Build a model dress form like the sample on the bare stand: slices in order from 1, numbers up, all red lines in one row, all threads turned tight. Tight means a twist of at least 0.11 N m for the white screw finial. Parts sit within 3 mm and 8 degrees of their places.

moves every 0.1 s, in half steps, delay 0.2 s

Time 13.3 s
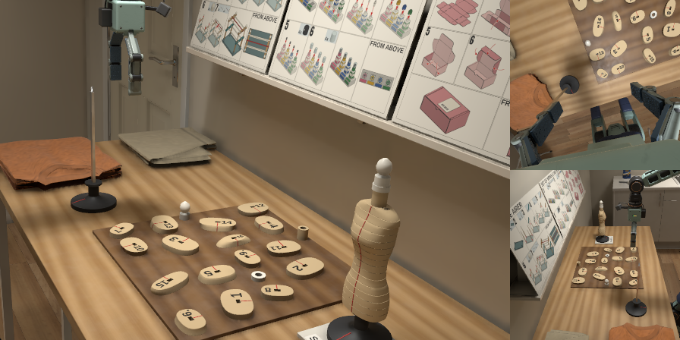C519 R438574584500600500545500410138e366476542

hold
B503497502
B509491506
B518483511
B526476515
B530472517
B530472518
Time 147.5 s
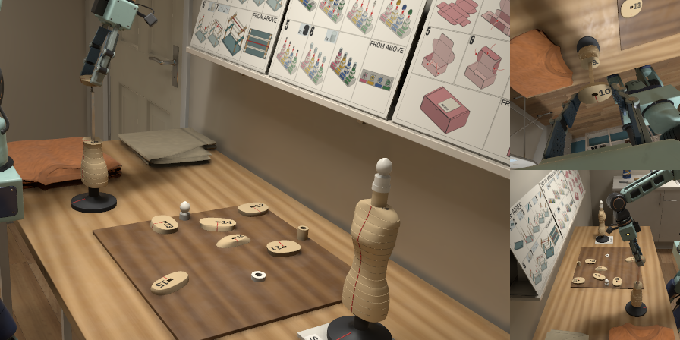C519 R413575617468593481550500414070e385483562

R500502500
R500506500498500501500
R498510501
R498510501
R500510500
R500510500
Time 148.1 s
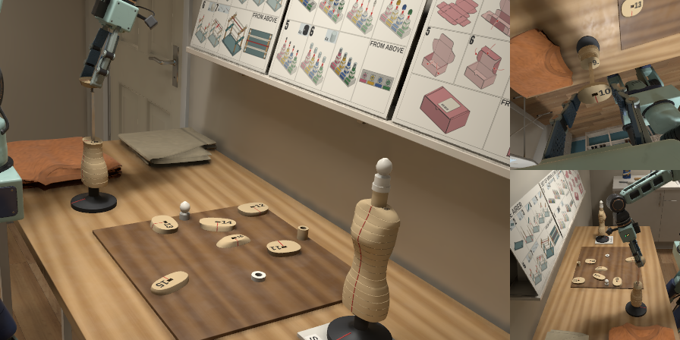C519 R413576617467592481550500414070e386484564

R500512500
R500512500
R500510500
R500510500
R500510500
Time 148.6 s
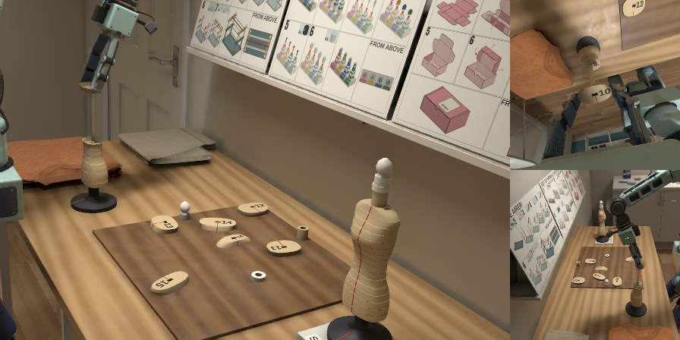C519 R413579617467592481550500414070e386484565

R500506500
hold
hold
R500508500
R500520500
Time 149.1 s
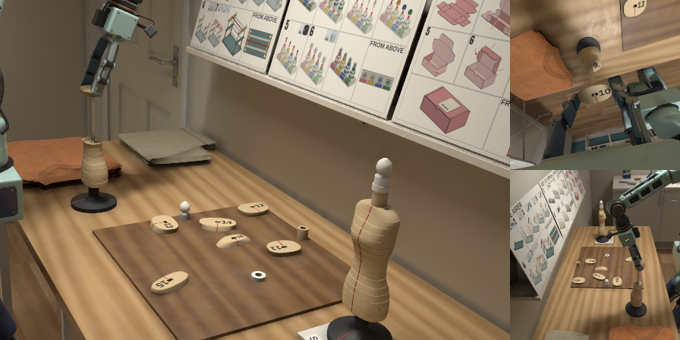C519 R413581617467592481550500414070e386484565

R500544500
R500566500
R500578500e499520537
R500580500
R500570500
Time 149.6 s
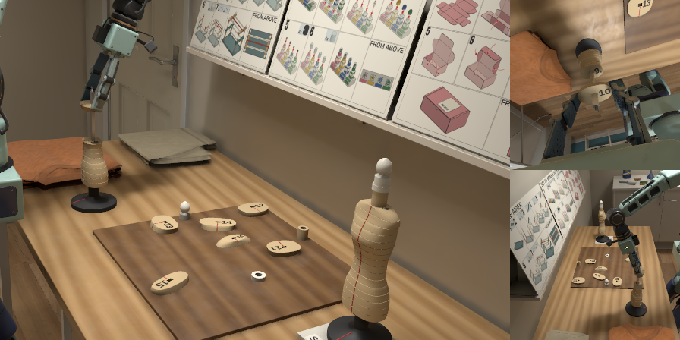C519 R413595617467592480551500414070e387488571

R500558500
R500542500
R500528500
R500514500
R500506500
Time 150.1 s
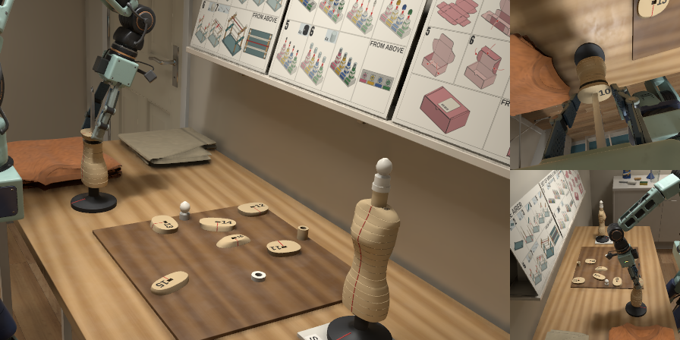C519 R413609617467592481550500414070e388492578

R500502500
hold
hold
R500502500500500500516
hold
hold
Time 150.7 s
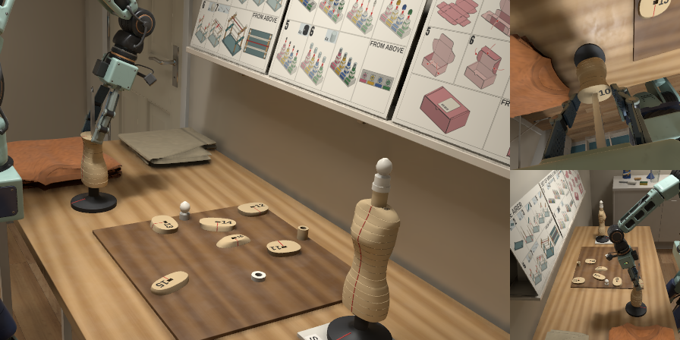C519 R413610617467592480550500414071e388493578

hold
hold
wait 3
R500494500
R504486502
R518468503502500499500
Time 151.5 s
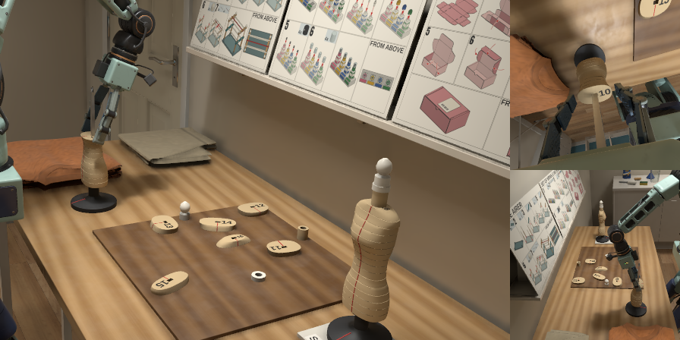C519 R413609617467592481550500414086e388492578

R537454504502502496500
R566450498503502495500
R591456488505504491496
R608474477505506488500
R614492466507504486492e526502494
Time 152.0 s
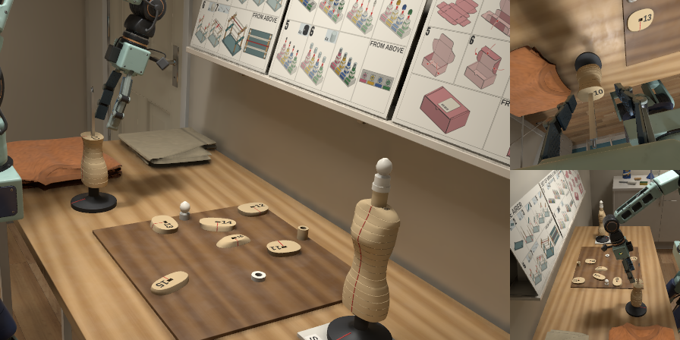C519 R427599616471594484549500413085e391490574

R615510458509504485500
R610520454509504485495
R606528450506506485500
R605536448506504485500
R603540446507504486500
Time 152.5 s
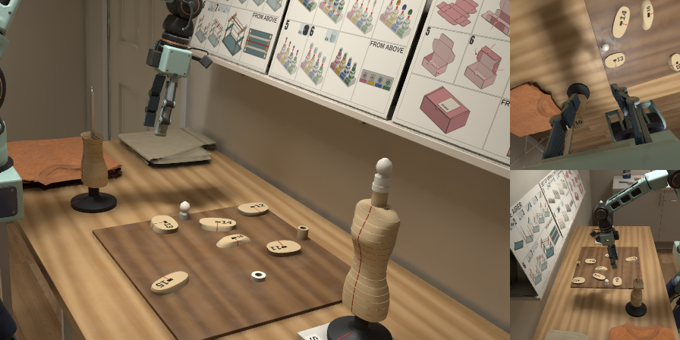C519 R457601604483598491544500410072e401491572

R599544447505504488500
R599546447505502488500e552528509
R600550449505502488500
R598550449504504489500
R598552449502502490500
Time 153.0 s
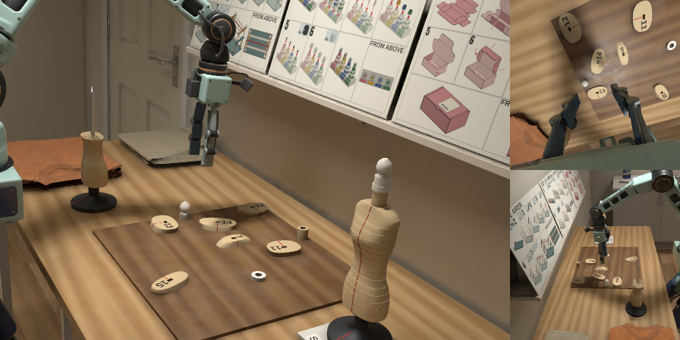C519 R485614589493600497542501409072e417499574

R598552449502502493500
R596554447502502493500
R595554448
R589552451503500495500
R578548457
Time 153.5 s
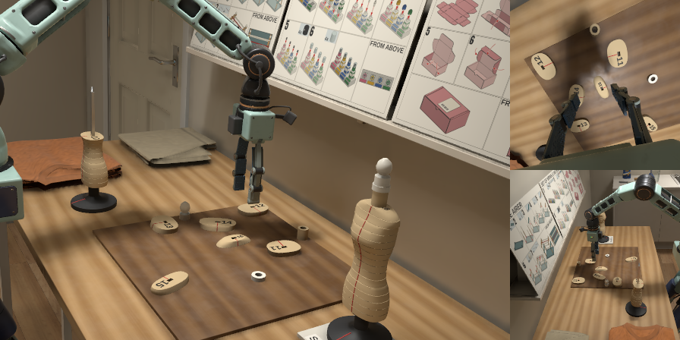C519 R512628574498600499540500408072e437513570

R566540461
R550530472e535544487
R533520483
R518510490
R507504496
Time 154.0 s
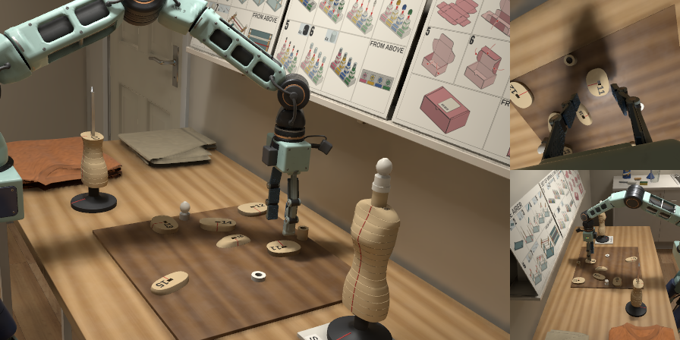C519 R528638564499600500540501408072e450526564

R503502500
hold
R500500500
hold
R500500500
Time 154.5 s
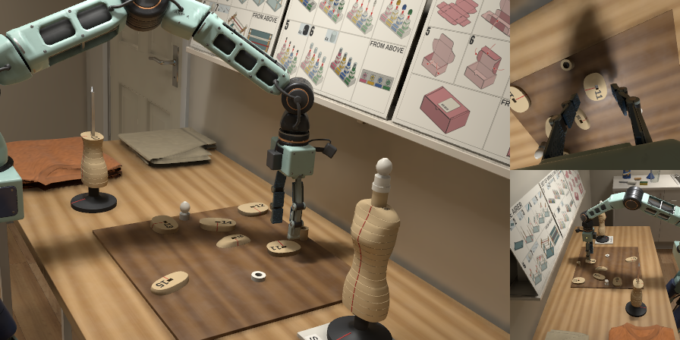C519 R529638564499600500540500408072e451527564

R500508500
R502518499
R502534499499502498500
R500544500
R500544500500500500500
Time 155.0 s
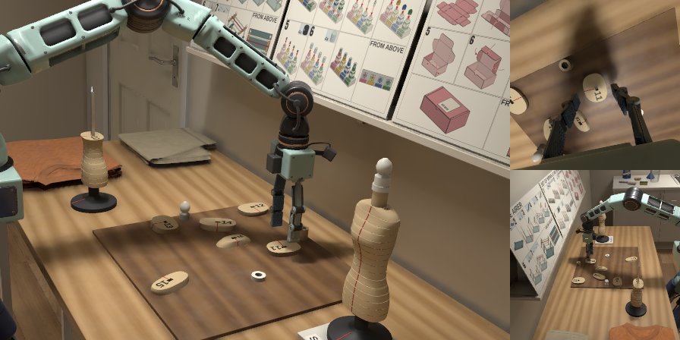C519 R529642564500600500539500408072e452529564

R502532499
R500518500
R498508501
hold
hold
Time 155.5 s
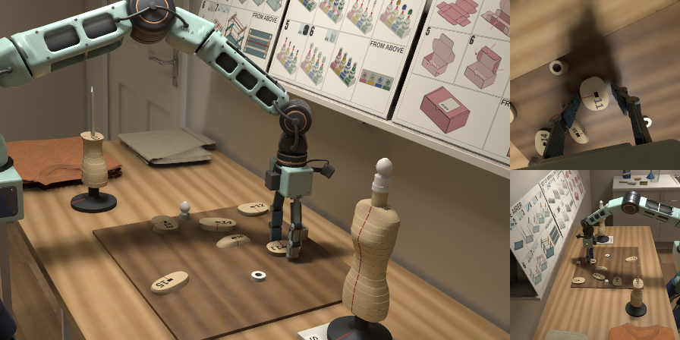C519 R529650564500600500539500408072e454534564

R501500502
R501500502500500500479
R500500500
hold
hold
hold
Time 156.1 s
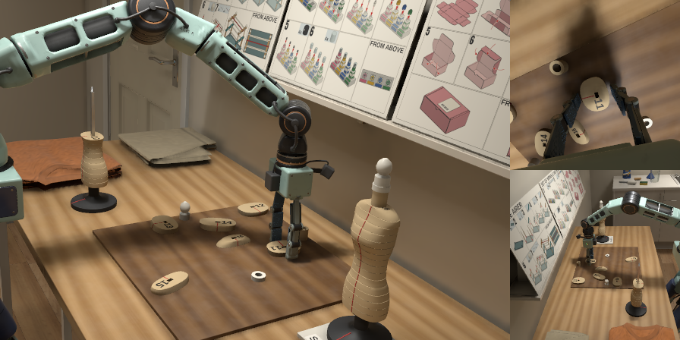C519 R529650564500600500539500408058e454534564

hold
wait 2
R500496500
R498486501
R488462504500494500500
R478436511500488500500
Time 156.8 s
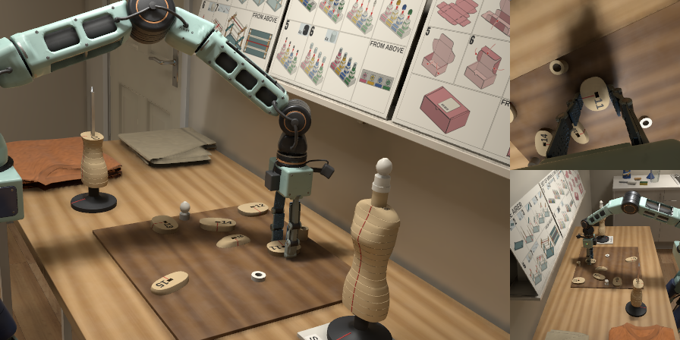C519 R529649564500600500539500408055e453533564

R460418517500480500500
R445410521498470501500e442420508
R433410526500464503500e434420508
R427412531500462503500e430420500
R426418529498462501500
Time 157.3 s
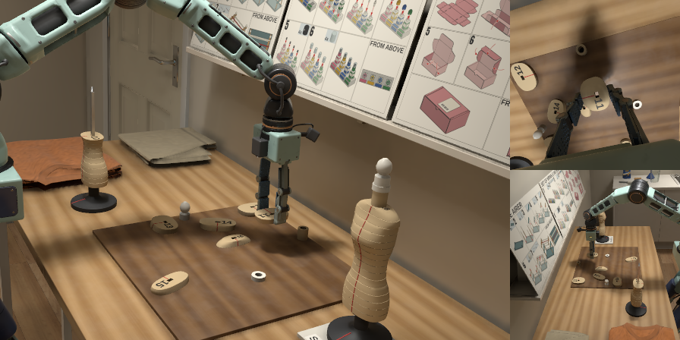C519 R517627569501600501559500419055e440513566

R423418532498460501500
R422422530500460503500
R420424532500460503500
R419426533498460501500
R415426536497460503500
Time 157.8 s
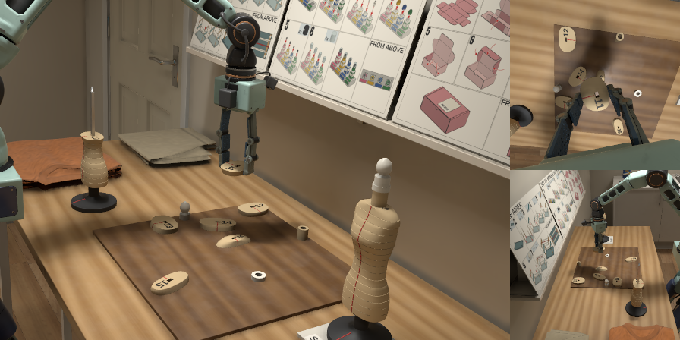C519 R496605578501600501584500446055e419493561

R413428535498458504500
R414434534500458503500
R413434535498458501500
R408436536498460501500
R408440539500460503500
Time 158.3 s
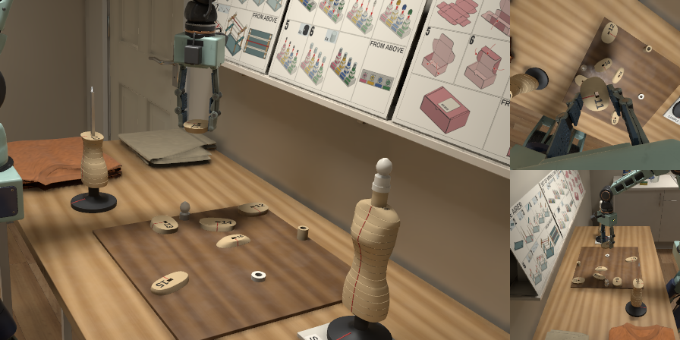C519 R473586588501600500598499483055e400481550

R405446539500460503500
R402452541500460503500
R399456541498460501500
R400466543498462501500
R396476546500464503500
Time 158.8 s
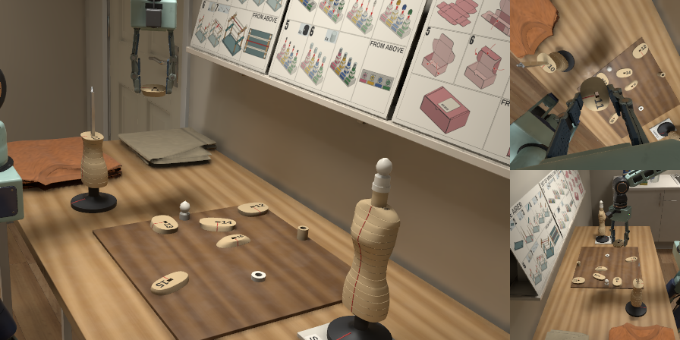C519 R447571599501600500598499520055e388476537

R399492547500468503500
R403504546501472502500
R416518543501480502500
R432526537501488502500
R453528528
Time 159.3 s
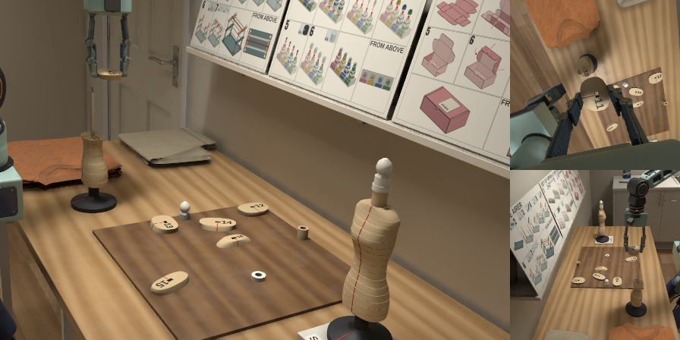C519 R420570611501600500588499547055e383475535

R470522520501498502500
R485512510
R493506504500500500500
hold
hold
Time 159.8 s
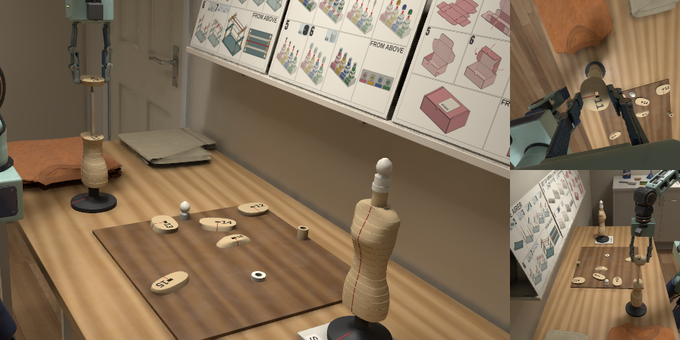C519 R412575616500600500587500549055e383476538

hold
R500502500
R498506501500498500500
R498510501
R500512500
R500512500
R500510500
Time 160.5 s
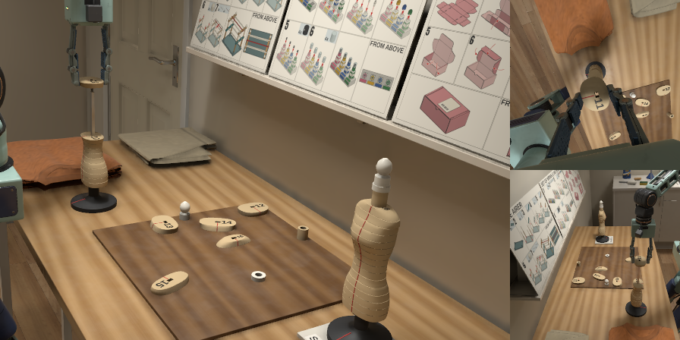C519 R412577616500600500587500550055e383476538

R500510500
R500510500
R500510500
R500512500
R500510500
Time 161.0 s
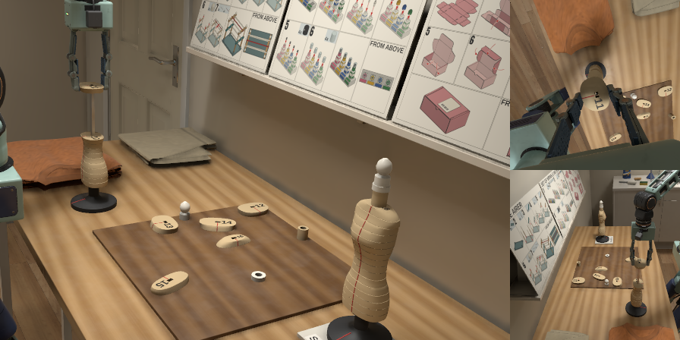C519 R412579616500600500587500550055e384476539

hold
hold
hold
R500506500
R500516500
R500538500
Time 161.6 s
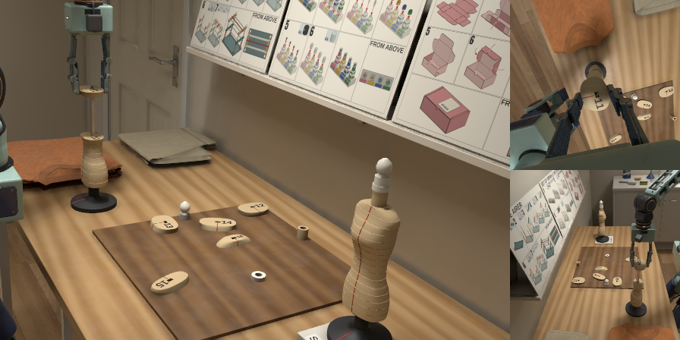C519 R412581616500600500587500550055e384476540

R500558500
R500570500
R500572500e503510542
R500562500e500510538
R498550501
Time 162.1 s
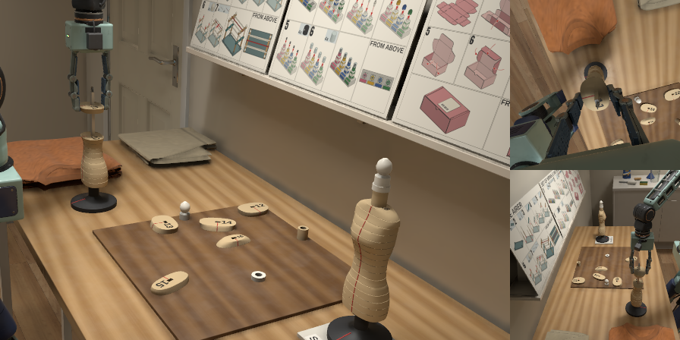C519 R412595616500600499587500550055e385478548

R500538500
R500526500
R500512500
R500504500
R500502500
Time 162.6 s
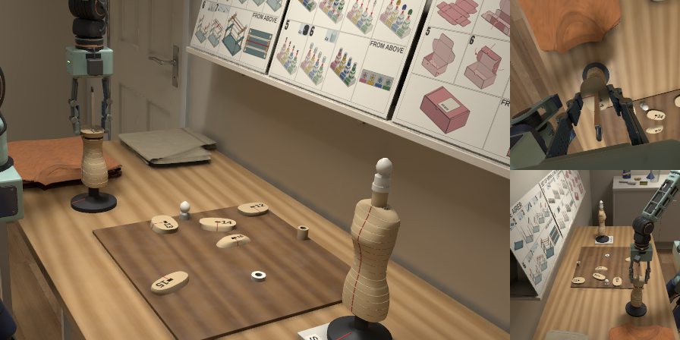C519 R412606616500600500587500550055e386479554

hold
hold
R500500500498500501516
hold
hold
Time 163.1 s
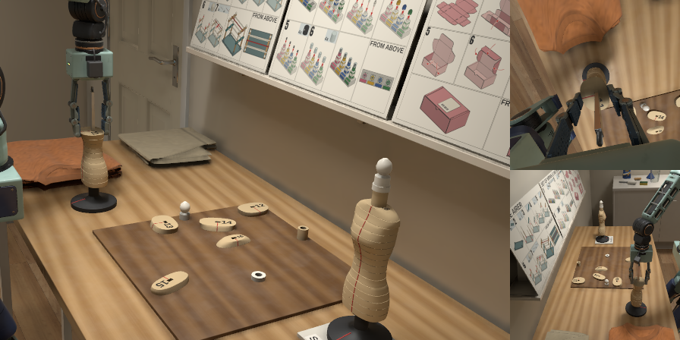C519 R412607616500600500587500550055e386480554

hold
hold
hold
R500496500
R503488497503502500500
R510474490503506500500
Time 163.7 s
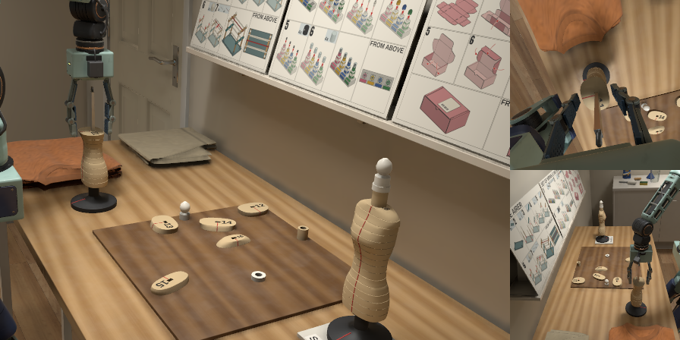C519 R412607616499600499587501550071e386480554

R521462478506512501500
R542458466511524504500
R565460457512536505500
R588474462512546505500
R599492473514552504500
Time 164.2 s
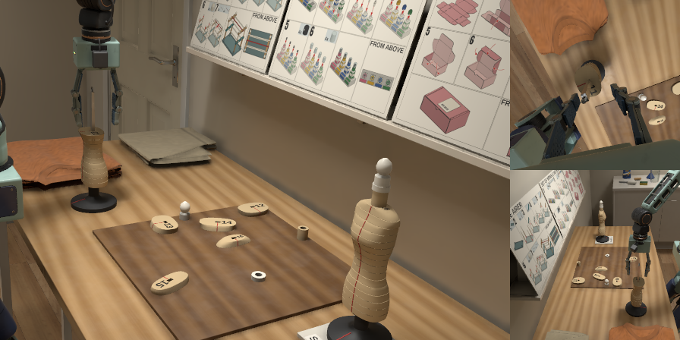C519 R421597609498600507594499534071e386476542

R605510486513554503500
R607522495511552501500
R608532505509550498500
R607538511507550496500
R605544515507548496500
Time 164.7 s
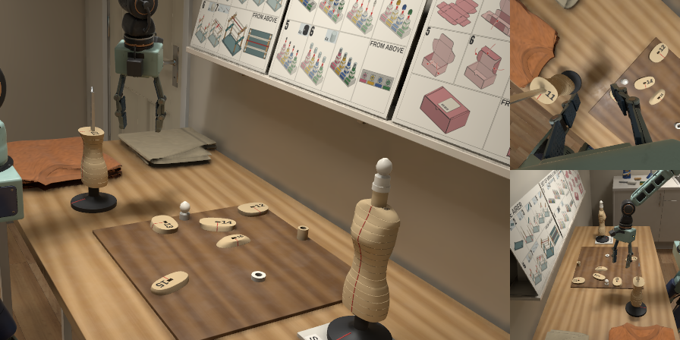C519 R449600605502598519599501485071e394478547

R604550516509546495500
R600554519509544495500e548540562
R599556520508544494500e549546563
R596560520506542492500
R596564520506540492500
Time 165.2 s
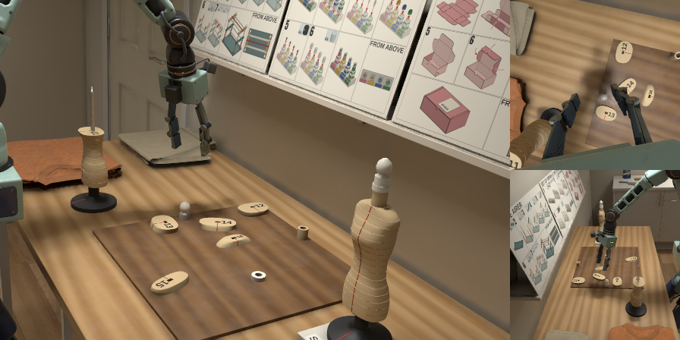C519 R478614609513597522583501444071e408489563

R593564519506536495500
R586562517505532493500
R575558516505526493500
R563548513505520493500
R547538510503514495500
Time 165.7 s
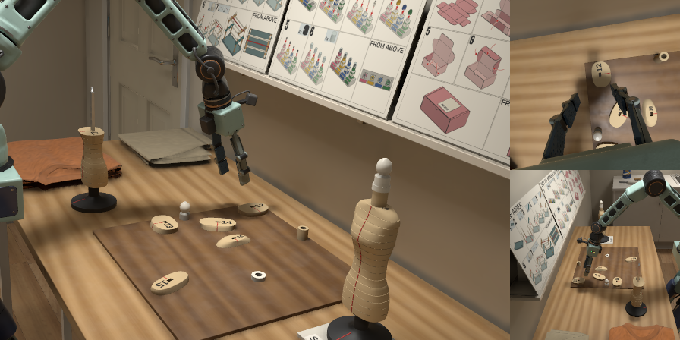C519 R502631613525595520560501420071e424505576

R530526509
R516514507502502499500
R507506505
hold
hold
